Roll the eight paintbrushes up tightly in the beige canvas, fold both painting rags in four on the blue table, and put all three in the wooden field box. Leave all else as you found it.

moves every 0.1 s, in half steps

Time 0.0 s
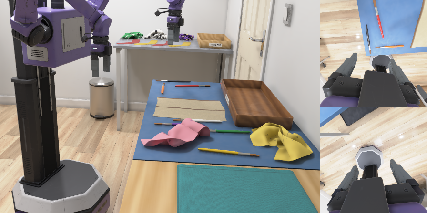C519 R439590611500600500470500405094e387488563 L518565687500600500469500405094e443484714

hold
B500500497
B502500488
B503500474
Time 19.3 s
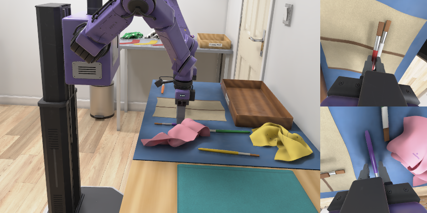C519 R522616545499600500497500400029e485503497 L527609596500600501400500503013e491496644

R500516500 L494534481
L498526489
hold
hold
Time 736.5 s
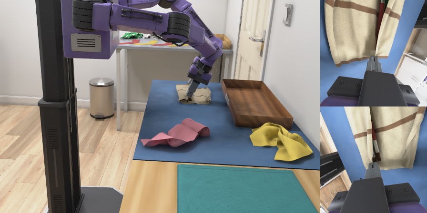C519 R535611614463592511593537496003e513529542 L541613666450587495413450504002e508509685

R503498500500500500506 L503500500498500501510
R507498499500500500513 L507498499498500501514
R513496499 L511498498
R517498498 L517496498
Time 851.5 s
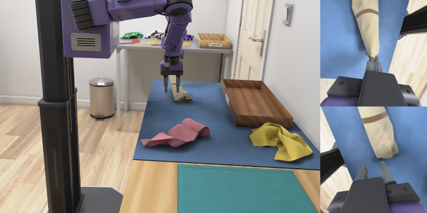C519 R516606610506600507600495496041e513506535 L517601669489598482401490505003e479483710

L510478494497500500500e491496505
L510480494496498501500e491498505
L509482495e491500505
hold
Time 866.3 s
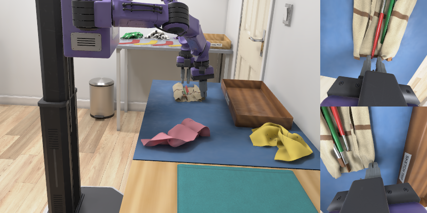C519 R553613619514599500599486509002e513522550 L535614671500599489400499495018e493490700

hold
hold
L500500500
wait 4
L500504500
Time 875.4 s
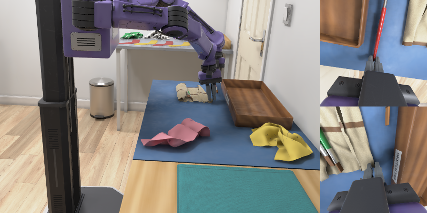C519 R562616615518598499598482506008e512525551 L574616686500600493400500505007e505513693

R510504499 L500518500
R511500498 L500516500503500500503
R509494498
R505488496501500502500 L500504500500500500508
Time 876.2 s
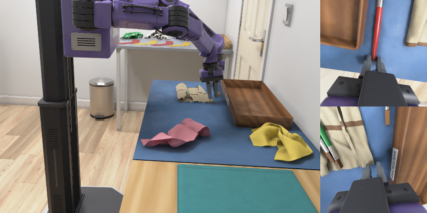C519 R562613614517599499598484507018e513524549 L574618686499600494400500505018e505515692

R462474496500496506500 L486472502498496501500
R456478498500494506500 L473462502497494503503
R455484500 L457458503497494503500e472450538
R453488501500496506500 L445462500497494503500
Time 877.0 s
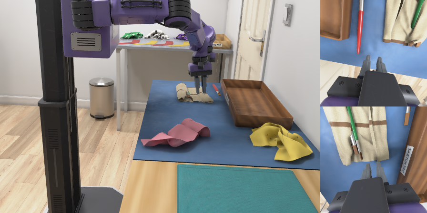C519 R547607614511599500599489513018e513516544 L559608685498600491400498499021e496500702

R455508510500496506500e500506497 L426490488497496503500
R461512510500494506500e500506503 L426492485497496503500
R471514509e500506506 L427496486497494503500
R482512507500496503500e500506506 L429498485497496503503
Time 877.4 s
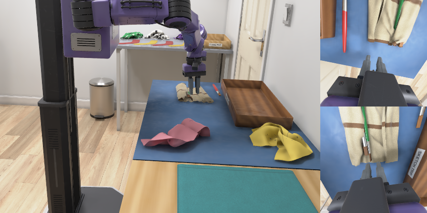C519 R541609615508600500598492516018e513517544 L547607683498599489400497496021e490493705

R491508505 L427502484495494504500
L429504482
L433508481495494504500
L440510480
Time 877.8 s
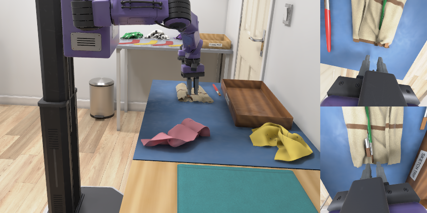C519 R540610616507600500598493517018e513517544 L536607681497599488400496494024e486489707

L454512484497496503500
L470510487
L485506495498498501500
L495502497
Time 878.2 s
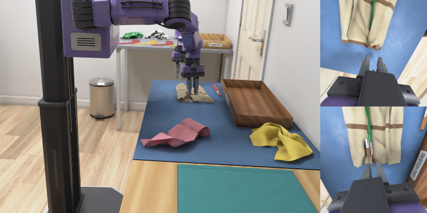C519 R540610616507600500598493516018e513517544 L529609678496599486400495492024e485488707

hold
hold
R498504501500502500497 L505500493
R500508503 L511498488503500500500
R498514504500504503500 L517500480
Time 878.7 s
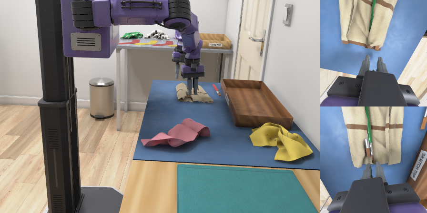C519 R539611616507600500598493516015e513518545 L529609677496599486401495491024e486488707

R501518504500504503500 L522502476
R500522506501506504500 L522508470503502500500
R501522507 L522514470
R499522508501506502500 L516522473503502500500
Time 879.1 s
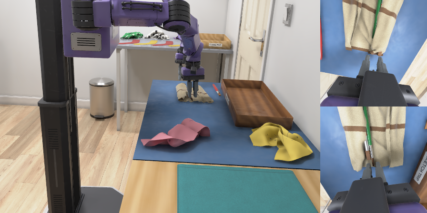C519 R539614617505600500599495513015e513520546 L532610673496599487400494492024e491488702

R500520506501506502500 L514526477
R500518506 L507526483502502499500
R501514504500504503500 L504524489
L500516494502500499500
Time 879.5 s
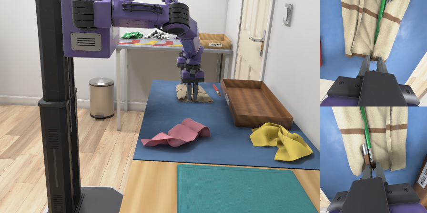C519 R540617618504600500599496510015e513522548 L535614669495599489400495493024e495491699

hold
hold
R498500501500500500495 L500500500500500500495
hold
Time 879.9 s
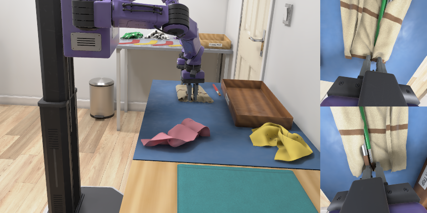C519 R540618618503600500599497510013e513523549 L535616669496599489400495492019e496491698

R500500500500500500496 L500500500500500500496
hold
R500500500502500499497 L500500500500500500495
hold
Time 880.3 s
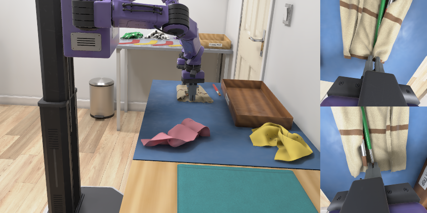C519 R540618618504600500599496509003e513523549 L535616669496599489400495492010e496492698

R499500498 L500500500500500500497
hold
R500500500500500500497 L500500500500500500504
hold
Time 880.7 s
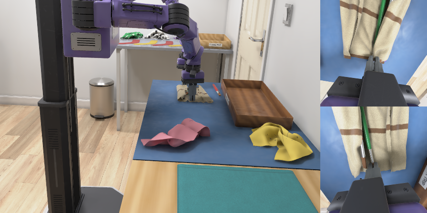C519 R539618618504600500599496509003e513523548 L535615669496599489400495493009e496492698

L500500500500500500497
R500500500500500500504
L500500500500500500497
hold
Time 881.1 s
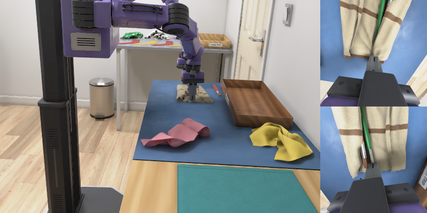C519 R540618618504600500600496509003e513523549 L535615669496599489400495493003e495492698

hold
hold
hold
L500500500502500499504
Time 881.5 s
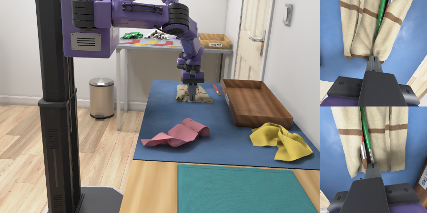C519 R540618618504600500600496509003e513523549 L535615669496599489400495493003e495492698

hold
hold
hold
hold
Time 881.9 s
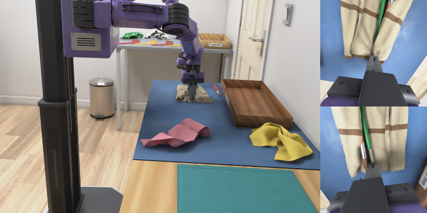C519 R540618618504600500600496509003e513523549 L535615669496599490400495492003e496491698

hold
hold
hold
hold
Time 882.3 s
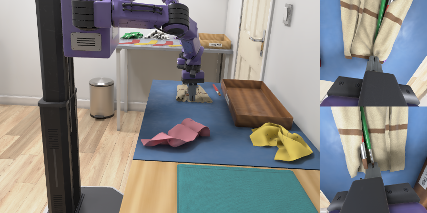C519 R540618618504600500600496509003e513523549 L535615669496599490400495493003e496491698

hold
hold
hold
hold
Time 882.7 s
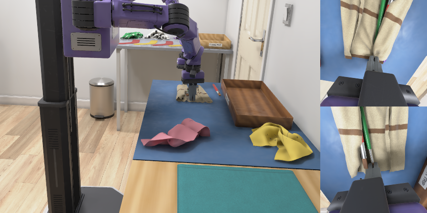C519 R540618618504600500600496509003e513523549 L535615669496599490400495493003e496491698

hold
hold
hold
hold
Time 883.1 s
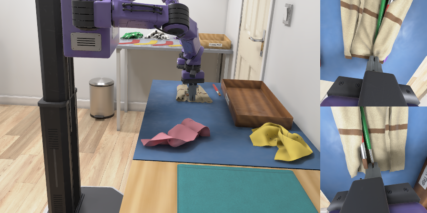C519 R540618618504600500600496509003e513523549 L535615669496599490400495493003e496491698

hold
hold
hold
hold
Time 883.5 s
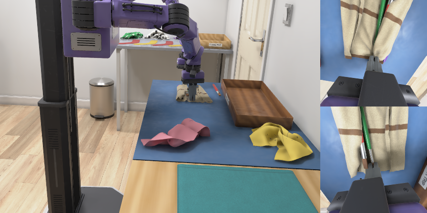C519 R540618618504600500600496509003e513523549 L535615669496599490400495493003e496491698

hold
hold
hold
hold
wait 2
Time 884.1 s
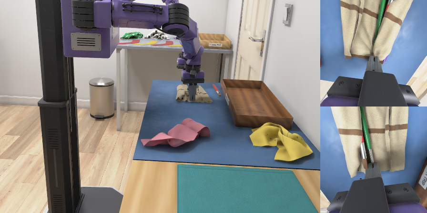C519 R540618618504600500600496509003e513523549 L535615669496599490400495493003e496491698

hold
hold
hold
hold
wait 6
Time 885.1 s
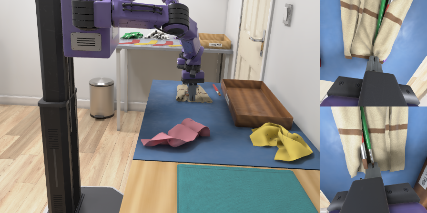C519 R540618618504600500600496509003e513523549 L535615669496599490400495493003e496491698

hold
hold
hold
hold
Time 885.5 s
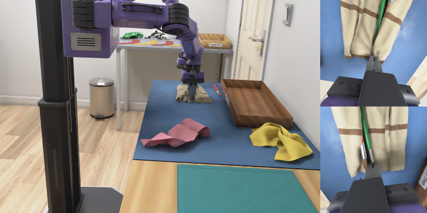C519 R540618618504600500600496509003e513523549 L535615669496599490400495493003e496491698

hold
hold
hold
hold
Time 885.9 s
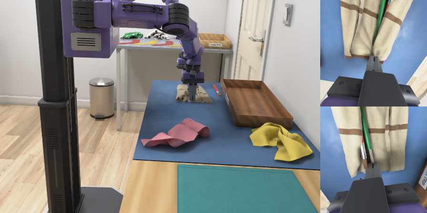C519 R540618618504600500600496509003e513523549 L535615669496599490400495493003e496491698

hold
hold
hold
R499500496
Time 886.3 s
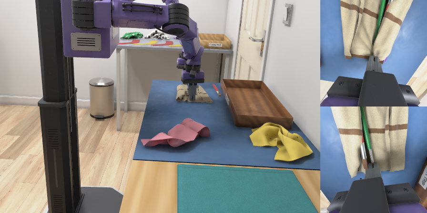C519 R540618618504600500600496509003e513523549 L535615669496599490400495493003e496491698

R501500492
R501498483
R502498475e503500473
R501498467
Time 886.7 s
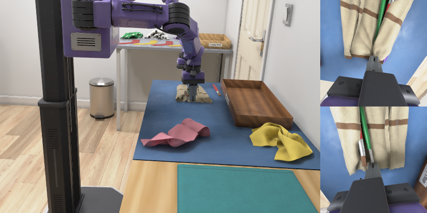C519 R540618616504600500600496509003e513522547 L535615669496599489400495493003e496491698

R501498465
R503498463
R504498465
R503498463
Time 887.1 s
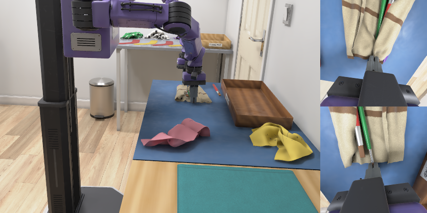C519 R540617610504600500599496509003e514521541 L535615669496599490400495493003e496491698

R503500463
R503500463
R503498463
R501498465e501498467
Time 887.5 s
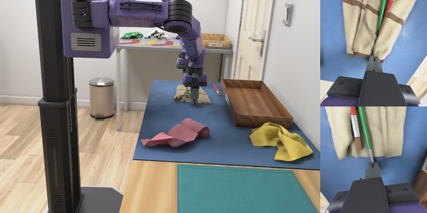C519 R541617603504600500599496509003e514519536 L535615669496599490400495493003e496491698

R501498465
R501500465
R504498468
R502498475
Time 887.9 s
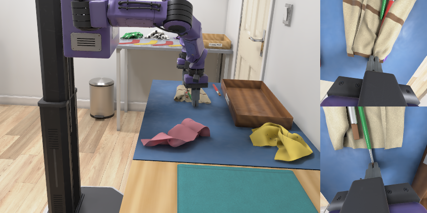C519 R541617598504600500599496509003e514519531 L535615669496599490400495493003e496491698

R503500482
R499500490
hold
hold
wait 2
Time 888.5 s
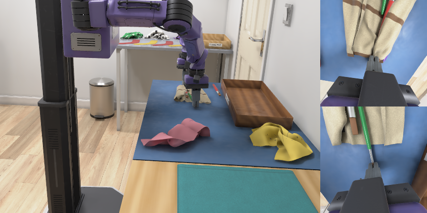C519 R541617596504600500599496509003e513518529 L535615669496599490400495493003e496491698

hold
R502498496501500502500
R504494489
R506488476504502502500
R509484465505504503500
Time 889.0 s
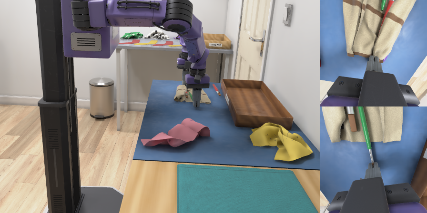C519 R542616593503600501600497509003e513518527 L535615669496599489400495493003e496491698

R513480454508506503500e488490444
R515478447508508503500e485492437
R518482442508508503500e484500439
R521488439508508503500
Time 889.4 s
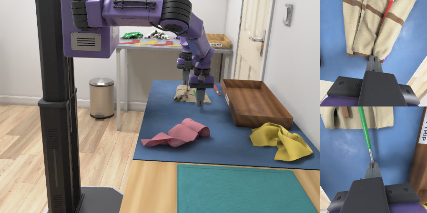C519 R545612585502600506600498504003e511516517 L535615669496599490400495493003e496491698

R524494439505506503500
R530496440503506503500
R533500440498504501500
R537500442497504500500
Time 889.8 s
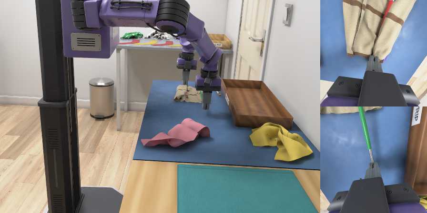C519 R550612574500600508600500501003e509516510 L535615669496599490400495493003e496491698

R535502443497504500500e489506475
R538502443e489512475
R538502443500504500500
R538504443500506500500
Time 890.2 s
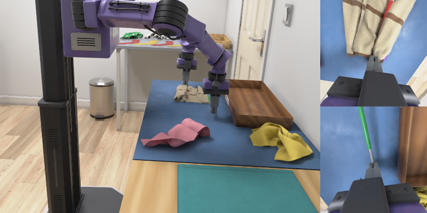C519 R556612565500600507600500499003e507518506 L535615669496599490400495493003e496491698

R534504441500506500500
R527510442497506500500
R518520450494504500500
R508530464493502501500
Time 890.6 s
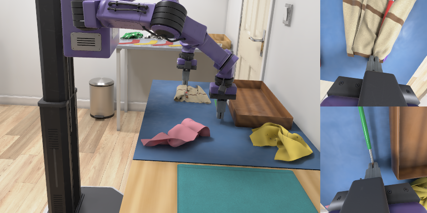C519 R561614556500600505600500496003e506519503 L535615669496599490400495493003e496491698

R503530479
R501524489496500501510
R499512496497500500507
R499506498
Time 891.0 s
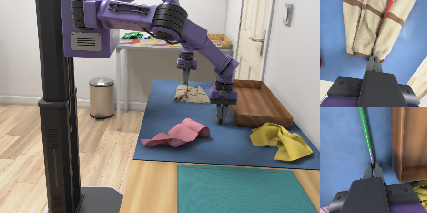C519 R561618554500600503600500496010e506521504 L535615669496599490400495493003e496491698

hold
R500500500500500500510
hold
hold
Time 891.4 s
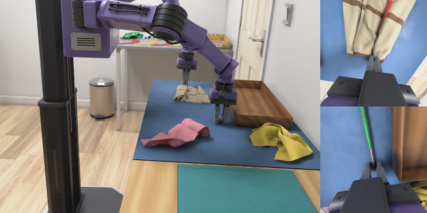C519 R561618554500600503600500496020e506521504 L535615669496599490400495493003e496491698

hold
R500498500
R500494500
R500486503499498498500
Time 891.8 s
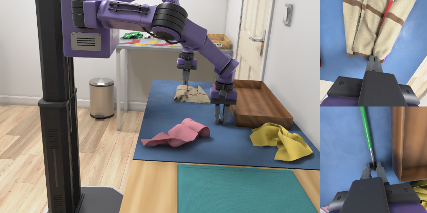C519 R561618554500600503600500496020e506521504 L535615669496599490400495493003e496491698

R495474512499496498500e498490494
R490462525499494498500
R483458541499494498500
R476462558499494498500
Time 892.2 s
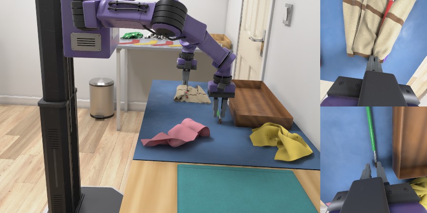C519 R559612558501600502600499499020e506518504 L535615669496599490400495493003e496491698

R474470570499494498500
R471476576500494500503
R470482579500494500500e515490535
R470486579
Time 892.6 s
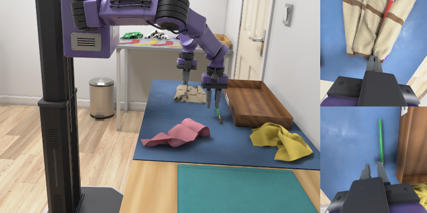C519 R555608569502600502600498502023e508514509 L535615669496599490400495493003e496491698

R470490579499496498500
R472492580499496498500
R472494580499494498500
R472496580e515502553
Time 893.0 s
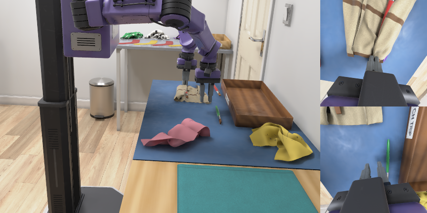C519 R549607584502600501600498505023e511513518 L535615669496599490400495493003e496491698

R472498580500496500500e513506555
R472500580500496500500e512508556
R475502580500494500500e510506560
R475504580e507506560
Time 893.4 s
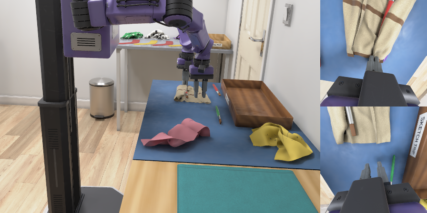C519 R544607598502600500600498508023e513514527 L535615669496599490400495493003e496491698

R475508580500494497500e507510566
R476510579500494497500e504512565
R479512574500494497500e501512562
R486512563499494498500e499518554
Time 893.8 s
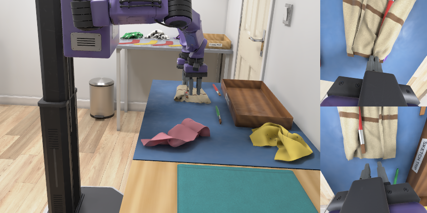C519 R540608611503600500599497511023e514515539 L535615669496599490400495493003e496491698

R490512546e499518541
R494510529500496500500e498512525
R498506515
R500502506
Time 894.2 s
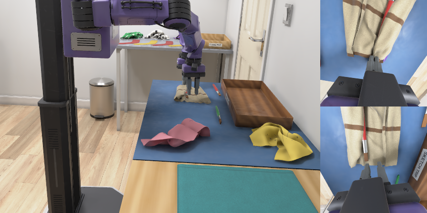C519 R539610616503600500599497513023e513518544 L535615669496599490400495493003e496491698

hold
hold
hold
hold
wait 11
